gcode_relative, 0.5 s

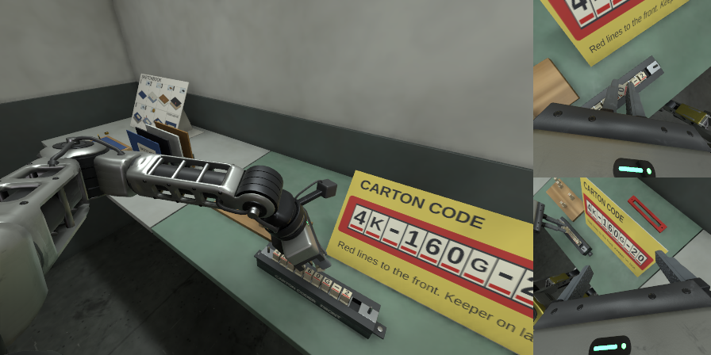R 447 -291 314, 40 47 -79, 77 -64 0, 110. L 410 79 104, 33 -46 -82, -82 -57 -1, 14. Base. Head 29 34. Camera 118 43 474, 73 40 -55, 48 -88 0

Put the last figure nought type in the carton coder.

T2 G91 G1 X-17.0 Y-73.8 Z-16.2 A-0.4 B-0.2 C-38.8 S10.2
